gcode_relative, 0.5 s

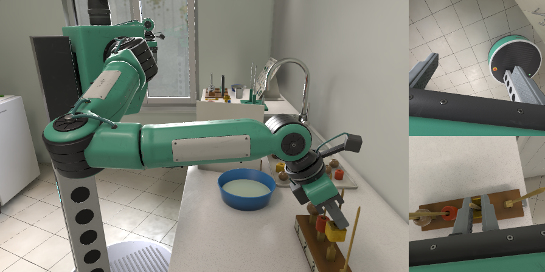R 243 -838 1056, 46 -34 -82, -58 -81 0, 13. L 442 514 1217, 0 0 -100, 0 -100 0, 110. Base. Camera -229 -1082 1409, 51 78 -36, 84 -55 -1

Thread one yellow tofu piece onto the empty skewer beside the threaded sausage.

T1 G91 G1 X0.4 Y0.0 Z-24.1
